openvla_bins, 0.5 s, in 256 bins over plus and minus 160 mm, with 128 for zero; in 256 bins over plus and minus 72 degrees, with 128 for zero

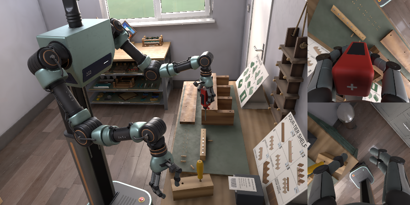R 55 309 872, 24 92 30, -82 36 -45, 53, tips 0 -36 146, 12 35 147, -12 35 147. L 294 -17 1362, 9 88 46, -47 -37 80, 35, tips 0 24 144, 12 -28 147, -12 -28 146. Base. Camera 1784, -10 -86 -51

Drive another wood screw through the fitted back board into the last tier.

128 128 128 128 128 128 108 128 128 128 128 128 128 128 128 128 117 187 108 129 126 127 41 128 128 128 128 128 128 128 128 128 128 128 128
